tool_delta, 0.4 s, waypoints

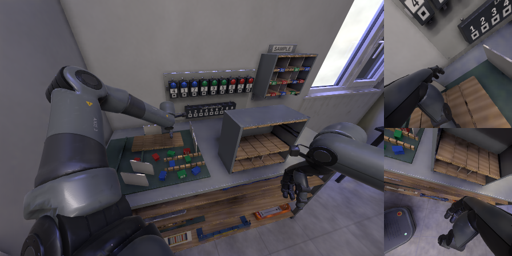R 320 405 217, -15 82 -55, 19 57 80, 40, tips 17 19 124, 26 75 125, 6 75 125, -15 75 121. L -149 460 675, -4 100 -1, 36 1 -93, 96, tips 17 36 107, 32 -130 106, 6 -131 108, -20 -131 104. Base. Head 45 33. Camera 548, 0 54 84, 100 0 0

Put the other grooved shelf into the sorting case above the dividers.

R527486498492448475501t500500500i500500500m500500500r500500500 L500500500t500501499i500500500m500500500r500500500 B500500500 E499500
